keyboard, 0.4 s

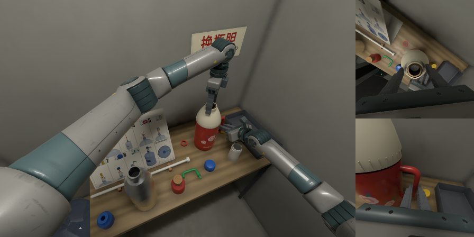R 254 661 591, -37 52 77, 90 0 44, 15. L 158 469 548, 0 100 0, 42 0 91, 76. Base. Camera 766, 0 71 70, 100 0 0

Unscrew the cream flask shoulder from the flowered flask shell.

R> x15 L> a1 e44
